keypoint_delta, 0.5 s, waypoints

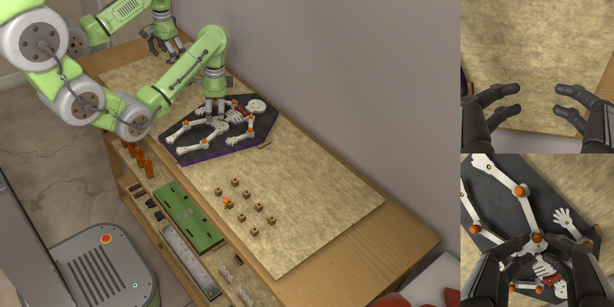R -32 826 963, 0 100 0, -4 0 100, 21, tips 18 -18 147, 18 18 147, -18 15 147, -18 -15 147. L -202 791 1207, 1 100 0, -70 0 71, 50, tips 18 33 132, 18 -33 132, -18 -33 132, -18 33 132. Base. Camera 893, 1 72 69, 100 -2 0

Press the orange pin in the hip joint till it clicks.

R498482500499500509501500491t500505500i500494500m500499500r500501500 L500500499504499497497499504t500500500i500500500m500500500r500500500 B500500500
